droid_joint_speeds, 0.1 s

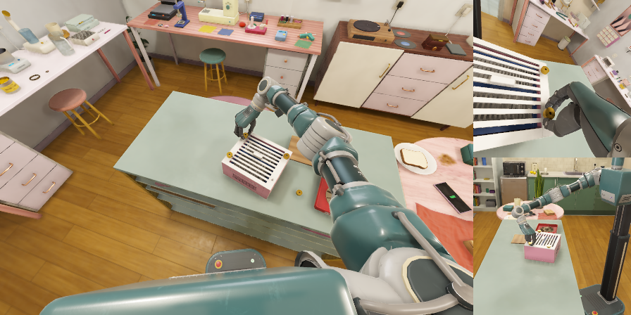R joints 64 17 -64 35 98 -86 -102, 618 -89 133, 0 1 -100, -39 92 1, 19, tips 16 27 124, 24 60 126, 7 62 126, -10 40 64, -21 39 58. Torso joints 832. Base. Head -5 58. Camera 124 -9 739, 53 -4 -85, -9 -100 0

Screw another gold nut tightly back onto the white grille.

[-0.28, 0.45, 0.16, 0.88, -0.04, 0.58, 1.03, 0.96, 0.000, 0.000, 0.000, 0.000, 0.000, 0.000, 0.000, 0.000, 0.000, 0.000, 0.000, -0.014, 0.006, 0.005, -0.014, -0.001, 0.000, 0.000, 0.00, 0.00, 0.00]
